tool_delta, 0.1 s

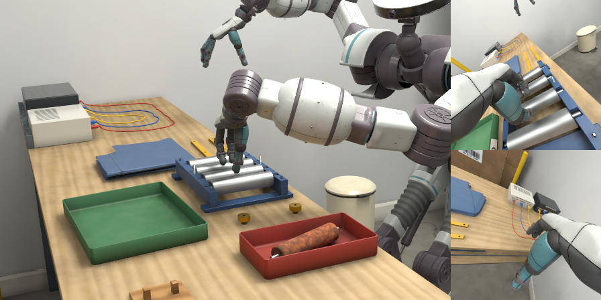R -16 339 2267, 0 100 0, -100 0 10, 119, tips 21 -14 152, 30 130 154, 6 130 155. L -4 490 1537, -4 99 10, 37 11 -92, 38, tips 20 -28 153, 34 -86 154, 8 -87 155. Base. Camera 575, -1 29 96, 100 4 0

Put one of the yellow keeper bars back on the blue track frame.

R500500500t500500500 L500496468500500500504t501501500i500497500m500498500 B500500500
